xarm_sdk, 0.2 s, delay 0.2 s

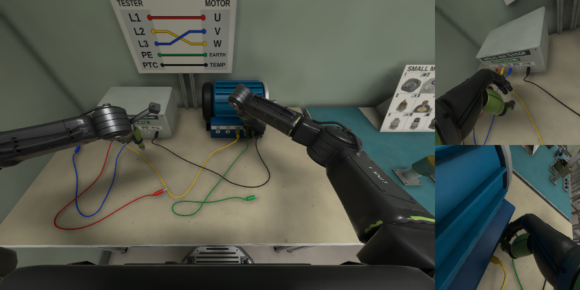R 572 -140 59, 6 19 -98, 2 -98 -19, 8, tips 15 35 124, 24 57 126, 8 57 126, -10 43 56, -22 41 51. L 456 280 142, 5 -5 -100, -78 -62 -1, 21, tips 15 -28 124, 23 -65 125, 6 -65 126, -10 -41 66, -21 -39 60. Base. Head 0 52. Camera 99 1 584, 62 0 -79, 0 -100 0
right.set_servo_cartesian([571.5, -140.1, 58.6, -169.1, -3.6, 0.6])
right.set_gripper_position(67)
right.move_thumb(14.9, 34.7, 124.3)
right.move_index(24.1, 57.0, 125.7)
right.move_middle(7.7, 57.5, 125.7)
right.move_ring(-10.1, 43.4, 55.7)
right.move_little(-21.8, 41.5, 50.9)
left.set_servo_cartesian([455.7, 279.6, 142.3, -179.6, -3.9, -51.4])
left.set_gripper_position(190)
left.move_thumb(14.6, -28.4, 124.4)
left.move_index(23.4, -64.6, 125.0)
left.move_middle(5.6, -65.2, 125.7)
left.move_ring(-10.0, -40.6, 66.1)
left.move_little(-21.5, -38.7, 59.8)
base.move(0.0, 0.0, 0.0)
head.move(0.0, 51.6)

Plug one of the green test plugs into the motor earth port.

right.set_servo_cartesian([575.8, -139.2, 59.7, -169.2, -4.6, -0.4])
right.set_gripper_position(0)
right.move_thumb(19.5, 66.2, 109.8)
right.move_index(20.6, 41.5, 118.7)
right.move_middle(5.2, 41.9, 117.2)
right.move_ring(-10.2, 43.7, 55.5)
right.move_little(-21.3, 41.5, 50.9)
left.set_servo_cartesian([455.5, 279.7, 142.2, -179.6, -3.9, -51.4])
left.set_gripper_position(192)
left.move_thumb(14.5, -28.3, 124.4)
left.move_index(23.4, -64.5, 125.0)
left.move_middle(5.8, -65.6, 125.8)
left.move_ring(-10.0, -40.8, 65.9)
left.move_little(-21.0, -39.2, 59.5)
base.move(0.1, 0.0, 0.0)
